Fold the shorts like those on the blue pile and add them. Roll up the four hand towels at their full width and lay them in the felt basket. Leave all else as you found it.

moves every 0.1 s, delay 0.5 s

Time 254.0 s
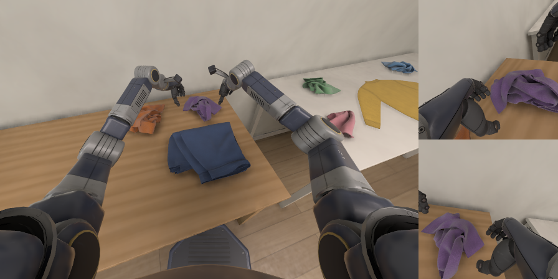C551 R514605404473596509515495599059t515510624i521584625m504584625r487584622l472587610e575574313 L461612409519598506479510403060t515491624i521416625m504416625r487415621l472413609e420584309 E500552

L501504499
hold
hold
hold
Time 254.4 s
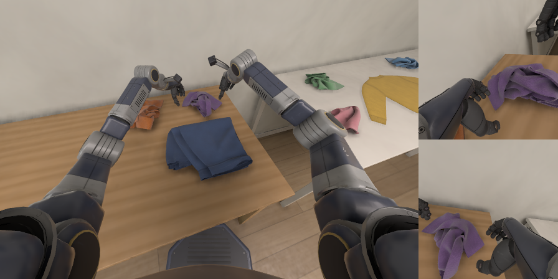C551 R514598404473596509515495599059t515510624i521584625m504584625r487584622l472587610e574570314 L461611408519598506479510403060t515491624i521416625m504416625r487415621l472413609e420585309 E500552

L502503507500498502500t500495500i500504500m500504500r500504500l500504500
L504506516500497504500i500505500m500505500r500505500l500505500
R500500499 L506506519500497505500t500495500i500505500m500505500r500505500
L506506519501497506500t500499500i500501500m500501500r500504500l500503500
L506506519501497506500t500492499i500504500m500502499l500502500
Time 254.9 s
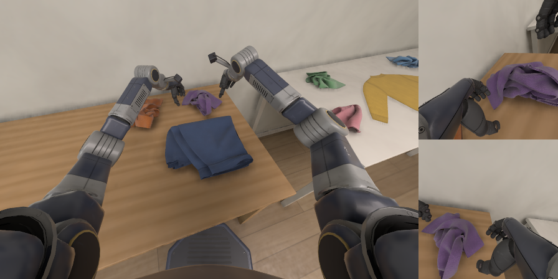C551 R515596404473596509515495599059t515510624i521584625m504584625r487584622l472587610e574570314 L462611409519598506479510403060t515491624i521416625m504416625r487415621l472413609e420585309 E500552

L505507517501497505500t500498500i500502500m500502500
L503509509t500493500i500504500m500503500
L500510502t500502500i500500501m500501500
L499510499500500501500i500499500
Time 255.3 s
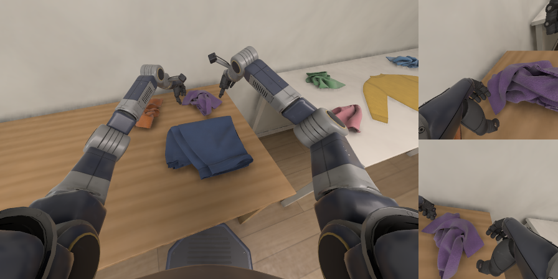C551 R514596404473596509515495599059t515510624i521584625m504584625r487584622l472587610e574570314 L463614414514599506482508402052t515486624i521420625m504420625r487420622l472418609e426581313 E500552

L500507498t500503500i500499500
L501503497
hold
hold
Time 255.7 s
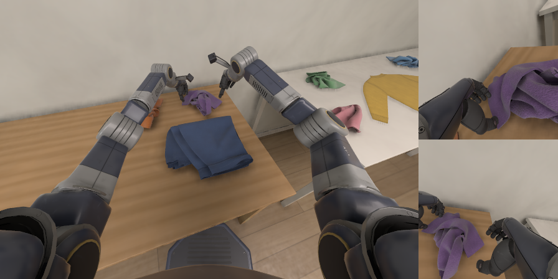C551 R514596404473596509515495599059t515510624i521584625m504584625r487584622l472587610e574570314 L464617422507599507485508401045t515482624i521423625m504422625r487422622l472420609e436575317 E500552

hold
L500502498499500501500
L500503498497500502500t500502500
hold
